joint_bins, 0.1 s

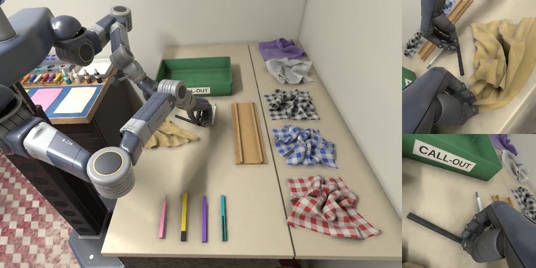R joints 15 80 -85 82 72 -57 13, 518 75 19, 0 0 -100, 58 82 -1, 0, tips 15 43 123, 20 55 125, 4 55 125, -13 51 122, -28 53 109. L joints 68 90 -102 140 48 -62 63, 348 154 15, -1 1 -100, -94 34 1, 0, tips 16 -40 125, 21 -52 126, 6 -49 126, -12 -47 122, -28 -49 109. Torso joints 562. Base. Camera 602 -637 641, -7 71 -70, 100 4 -7

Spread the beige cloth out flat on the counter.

128 128 128 128 128 128 128 0 128 128 128 128 128 128 128 128 128 128 128 128 128 128 128 128 128 128 128 128 128 128 0 128 128 128 128 128 128 128 128 128 128 128 128 128 128 128 128 128 128 128
